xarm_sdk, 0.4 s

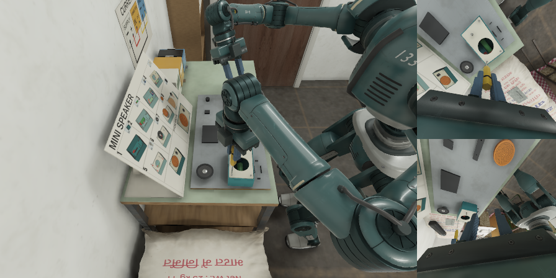R 458 -133 1021, -31 39 -87, -77 -64 -1, 37. L 476 157 1000, 1 0 -100, -58 81 -1, 16. Base. Camera 517 496 1489, 5 -62 -78, -100 -4 -3
right.set_servo_cartesian([457.6, -133.4, 1020.8, -179.6, 29.7, -50.2])
right.set_gripper_position(282)
left.set_servo_cartesian([475.8, 157.4, 1000.4, -179.6, 0.1, -144.2])
left.set_gripper_position(121)
base.move(0.0, 0.0, 0.0)

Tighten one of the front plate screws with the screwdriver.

right.set_servo_cartesian([457.3, -133.4, 1020.8, -179.6, 29.7, -50.2])
left.set_servo_cartesian([475.4, 158.1, 1000.9, -179.5, -0.1, -89.0])
left.set_gripper_position(0)
base.move(-0.2, 0.0, 0.0)
